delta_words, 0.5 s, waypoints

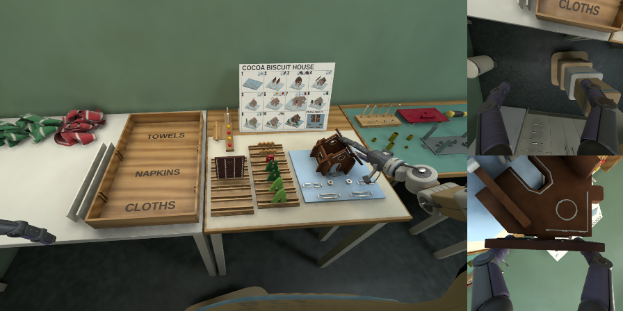R 440 564 530, -39 33 86, -71 -70 -5, 98, tips 0 -59 146, 0 56 147. L -390 360 105, 0 100 0, 97 0 26, 121, tips 0 69 146, 0 -69 147. Base. Camera 674, 0 76 65, 100 0 0

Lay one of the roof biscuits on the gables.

R left 3 down 3 near 1 ccw 1 open 7t500496500i500504500 L close 1t500500500i500501499 B500500500
